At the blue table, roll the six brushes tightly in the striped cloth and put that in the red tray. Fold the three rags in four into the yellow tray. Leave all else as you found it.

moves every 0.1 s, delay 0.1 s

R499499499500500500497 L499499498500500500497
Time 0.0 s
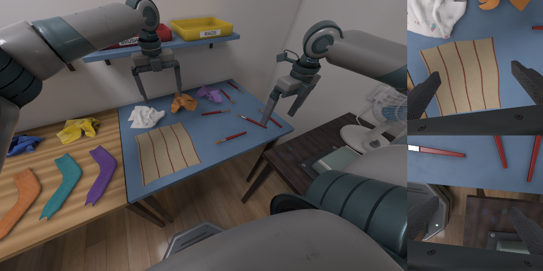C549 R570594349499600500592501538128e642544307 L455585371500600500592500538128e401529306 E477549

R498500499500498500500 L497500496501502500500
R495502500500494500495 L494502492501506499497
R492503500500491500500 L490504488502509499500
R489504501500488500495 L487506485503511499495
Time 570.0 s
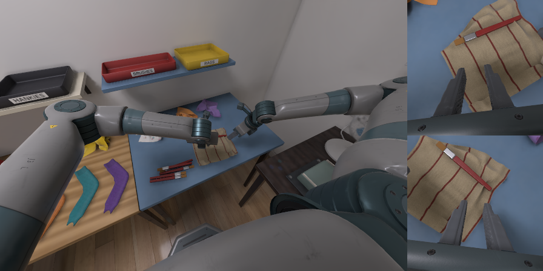C549 R534645370468590530572502569028e630554324 L497645357506589545599500488034e413563312 E477549

R498497510499485497500 L503497514496521503500
R499497510499485496500 L503498514497522503500
R498498510499485496497 L504498514497522503500
R498498509499485496500 L503498514497522503500
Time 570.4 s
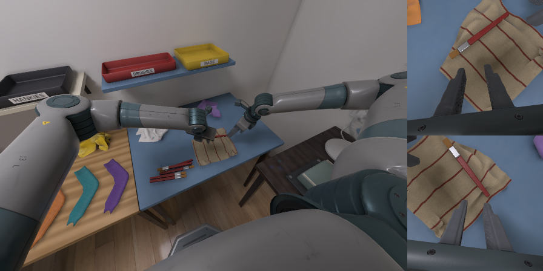C549 R534644374467592523558500581025e628552327 L498644362513591538592503462034e411560312 E477549

R498498509499485496500 L503497514497523503500e506494502
R499497509499484496500 L503497514497523503500e507496502
R498498509499484496500 L503498513497523503500e508498502
R499498509500485497500e488495511 L503498512497522503500
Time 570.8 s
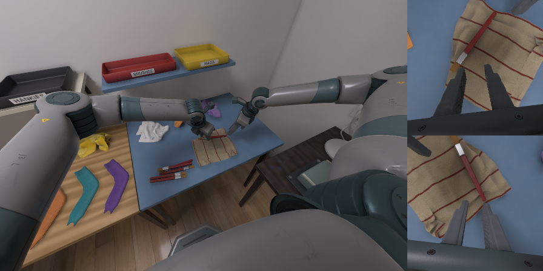C549 R534644378468593515541499591025e625550330 L500644368519594530578504437034e413558312 E477549

R498498509500485497497 L503498512498522503500
R499497508500485497500 L503498511498521503500
R499498507500486496500 L502499510497521503500
R499498507500487497500 L501498511497520503500
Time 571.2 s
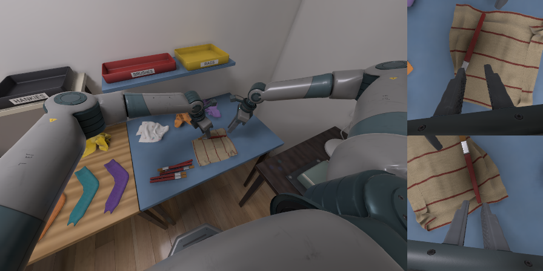C549 R533644382469595509523498597022e621549334 L501645372522595521558504419034e416558313 E477549

R499498507499487497500 L502498511498519502500
R499498507499487497500 L502498509498518502500
R499498506500488497497 L501499508498517502500
R499498505500489497500 L501498508498516503500
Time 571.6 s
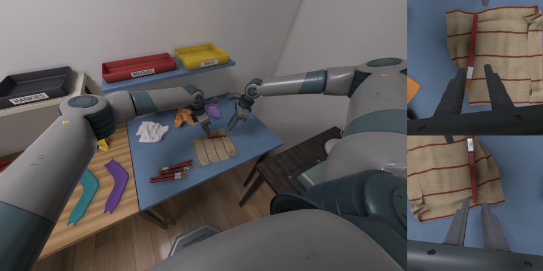C549 R533644385472596503507499600022e617548337 L501644377523597511537502407034e422561313 E477549

R499498505500490498500 L501498507499514503500
R499498505500492498500 L501498506499512502500
R500499504500493498500 L500499506499511502500
R499499503500494498500 L500499504499509501500
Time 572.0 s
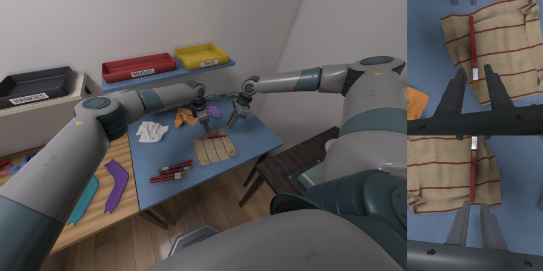C549 R533644387474597500495499600019e614548339 L502644380522597505520501402034e429563314 E477549

R499498502500495499500 L500498503499507501500
R499498501500497499500 L500498501500505501500
R500498500
hold
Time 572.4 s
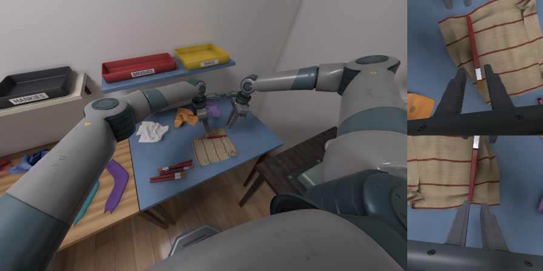C549 R533644388476597498489499599019e612548341 L502644381521598502511500401034e434564314 E477549

hold
R498504497500499497500e491498506 L502505499500499499500
R495511495501499494500e485498510 L505511500500498498495
R493517493501498491500e477500515 L509518499500498498500
R492520492502498490500e476501515 L510520499501498498500
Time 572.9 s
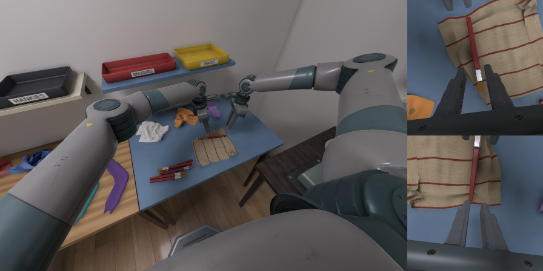C549 R532645388479598498488499599019e609547343 L503646382521598502512500401029e435565314 E477549

R494521492501498491500e475503515 L509521499e514514498
R495520494501499493500 L506520499501499498500e512513499
R497519496 L503518499
R498519497 L502517498500499499497
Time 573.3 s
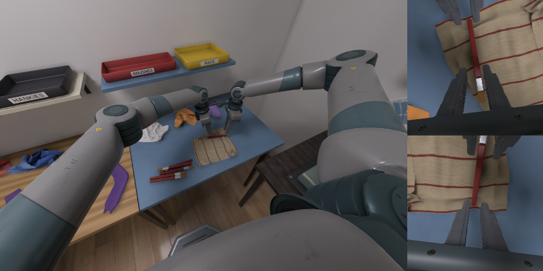C549 R530653385490599499486500599019e602547347 L506653382523597503514500401029e438569314 E477549

R499517499 L500514499
R500517499 L500513498
R500514499 L499510498
R499511498 L499507498
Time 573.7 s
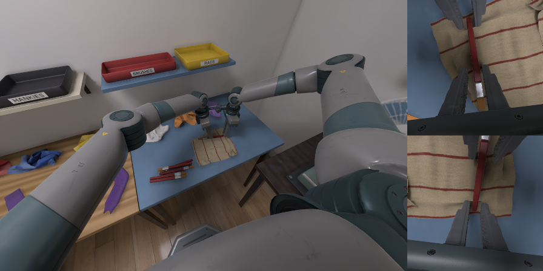C549 R530660385491600499486500599019e599550349 L507659382524597503514500401026e440573313 E477549

L499504498
R500503498500500500497
R500503498500500499509
hold
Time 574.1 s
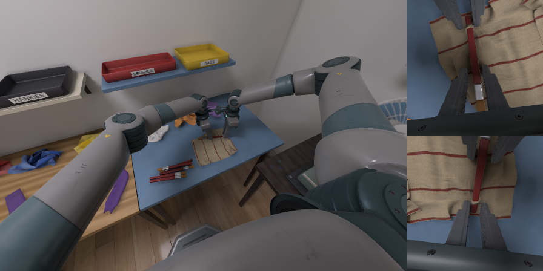C549 R530662385491600499486499599017e599552349 L507661382524597503514500401026e441575313 E477549

hold
hold
hold
L499498499500500500494
hold
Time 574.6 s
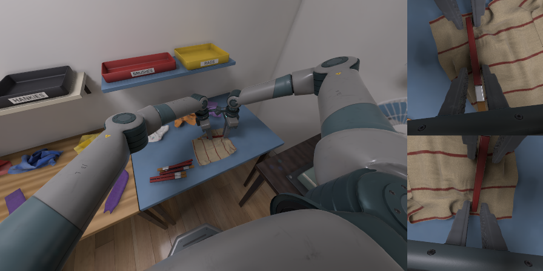C549 R530663385492600499486499599018e598552350 L507661382524597503514500401026e441575313 E477549

L500499499500500500494
L500499498500500500494
L500499498500500500494
hold
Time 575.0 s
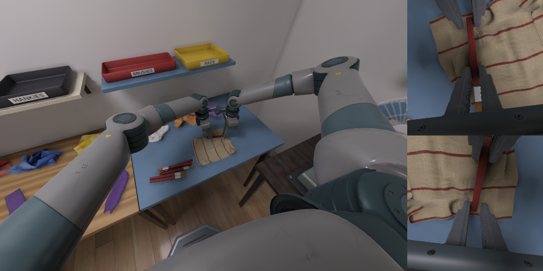C549 R530663385492600499486499599018e598552350 L507661382524597503514500401014e441575313 E477549

L499499499501500500495
hold
hold
L499499499500500500500
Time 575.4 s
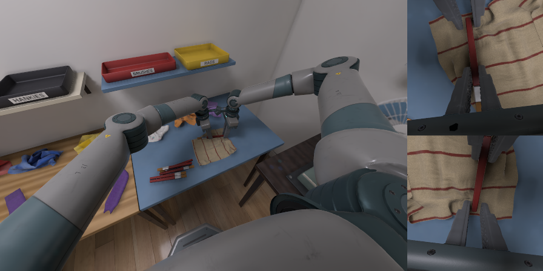C549 R530663385492600499486499599019e598552350 L507661382524597504514500401013e441575313 E477549

hold
hold
hold
L497499498
L493498497
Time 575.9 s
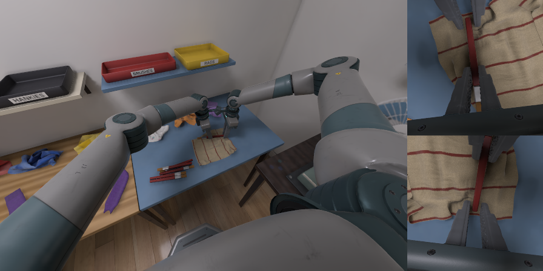C549 R530663385492600499486499599019e598552350 L507661382524597503514500401013e441575313 E477549

L489498497
L488498497
L487498497
L486498497
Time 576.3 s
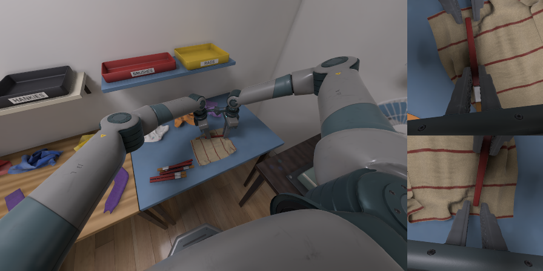C549 R530663385492600499486499599019e598552350 L504661381524597504514500401013e437575313 E477549

L485498496
L485497495
L483493495
L482488495500499501500e483490500
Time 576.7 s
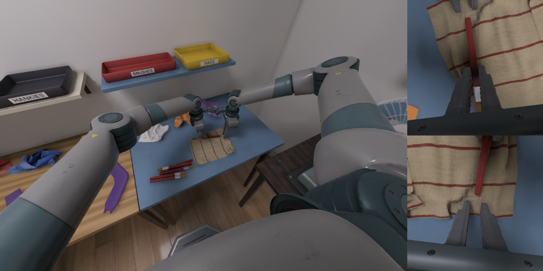C549 R530663385492600499486499599019e598552350 L499661381524597504514500401013e431575313 E477549

L481482494500498501500e480486500
L481478493500497501500e480482501
L483477494e482485500
L485480495499498501500
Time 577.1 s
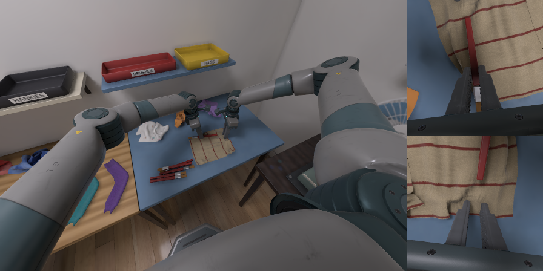C549 R530663385492600499486499599019e598552349 L492656379523597504516501401013e423570313 E477549

L491487496
hold
hold
hold
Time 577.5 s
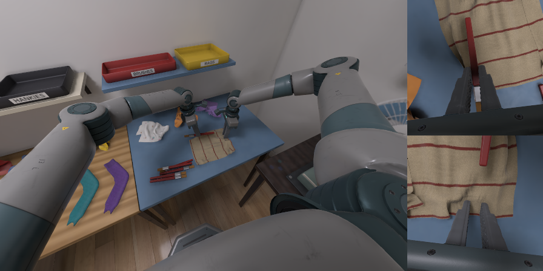C549 R530663385492600499486499599019e598552350 L489651378522597504518500402013e419566313 E477549

R500497498 L487499490500498499500
R500494498 L473498480500497499500
R500489497 L458497470501496499500
R499485497500499501503 L451496464500495499500e439492480
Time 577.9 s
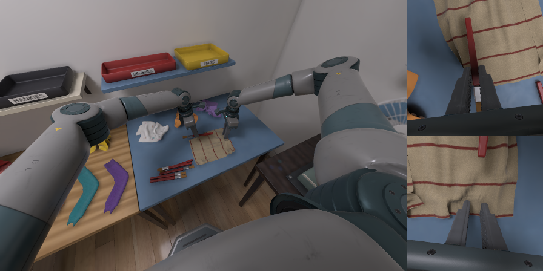C549 R530663385492600499486500599019e598552349 L484651375522597505520500402013e412566311 E477549

R500484497e502493499 L448496462500494499500e441491478
R501485498 L450497463499494499500e445492475
R501486498 L457498468499495499500e455495477
R501488497 L465498474499496500500
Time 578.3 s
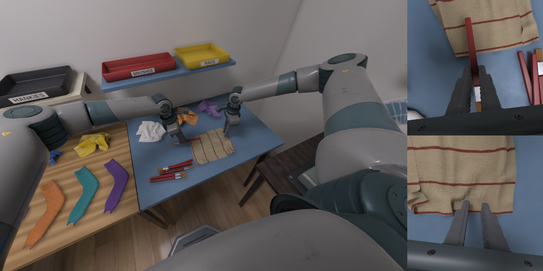C549 R530657385491600499485499599022e601549348 L467650363523597507527501404013e390562303 E477549

R500491497500501499500 L476499482
R500492497500503499503 L484499488500498500500
R500493496500505500500 L489500491
R501493495500507500500 L491500492500498500500
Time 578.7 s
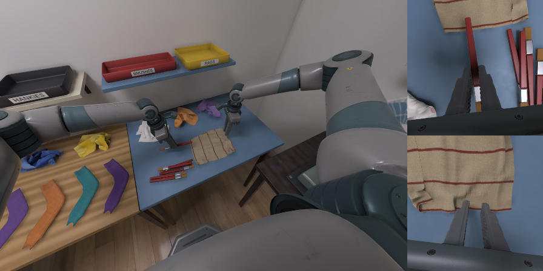C549 R530654384491600499486500599025e602547348 L457649356523597508531500405013e380560297 E477549

R501493494499509500500 L492500492
R501493494499512499500 L492500492500498500500
R501494494499514499500 L492501493
R500494493499516499503 L492501494
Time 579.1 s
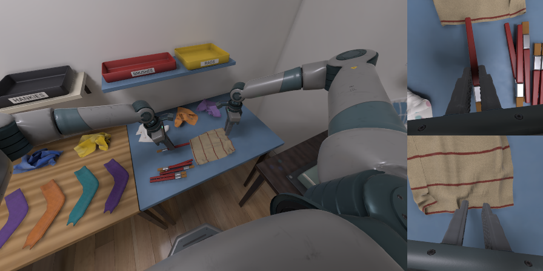C549 R531652382491600499497501600025e603546347 L454650353523597508533500405013e376560295 E477549

R500494492499517499500 L493501494500499500500
R501494492499519499500 L493501494
R501494492499520500500 L494502494500498500500
R501494491498521500500 L494502494
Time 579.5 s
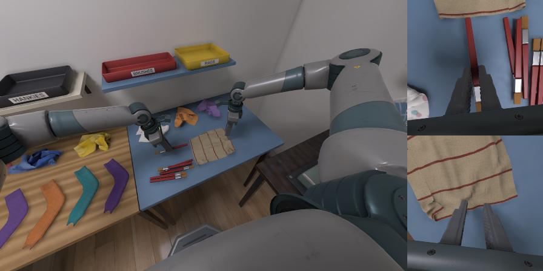C549 R531650380493600500519502598028e604545346 L452650351523597509534500406013e374561293 E477549

R501495490498521499500 L495502495
R501495490498522499500 L495502495500499500500
R501495490499522499500 L495502495
R502495489499522499503 L495502495500499500500
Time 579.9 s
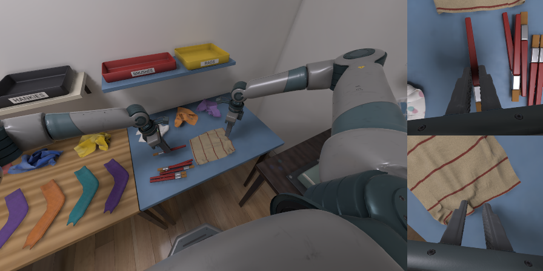C549 R532648377493600499544504590028e606545345 L450652350523597509536500407013e372561291 E477549

R502496489499521499500 L496502496500499500500
R502496488498521499500 L496502496
R501496488498521499500 L496503497500499500500
R501496489498520499500 L496503497
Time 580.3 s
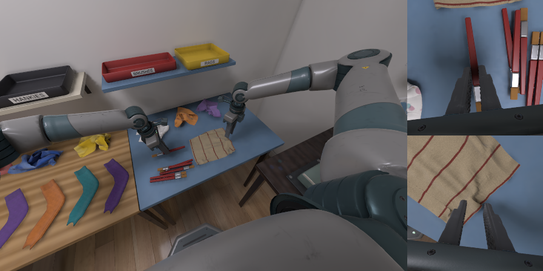C549 R532647374494600499567505574031e608545344 L448653349522597509537500407013e371562290 E477549

R501497489499519499500e502498499 L497503497
R502497488499517499503e502497499 L497503497500499500500
R502497488499515500500e503498498 L497503497
R501497488499514500500 L497504497
